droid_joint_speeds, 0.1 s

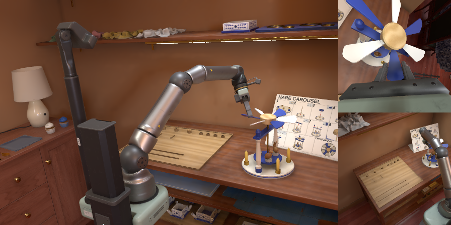R joints 16 44 -6 57 -26 91 48, 578 -302 1055, -35 -41 -84, -83 -28 48, 38. Torso joints 470. Camera -850 -786 1594, 79 53 -32, 52 -85 -10

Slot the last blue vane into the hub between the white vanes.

[-0.02, -0.03, -0.01, 0.09, -0.04, -0.09, 0.01, 0.74, 0.000]
